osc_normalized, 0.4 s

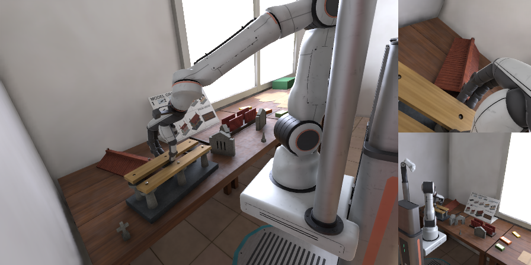R 441 267 925, 4 2 -100, 100 1 4, 50, tips 22 30 176, 34 102 178, 9 102 178, -14 61 79, -31 60 72. Base. Camera -101 631 1255, 64 -67 -38, -75 -65 -13

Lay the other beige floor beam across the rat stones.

[0.003, -0.005, 0.005, 0.000, 0.000, 0.000, 0.19, 0.001, -0.122, 0.020, 0.007, 0.074, 0.014, 0.001, 0.067, 0.016, 0.000, 0.000, 0.000, 0.000, 0.000, 0.000, 0.000, 0.000, 0.000]
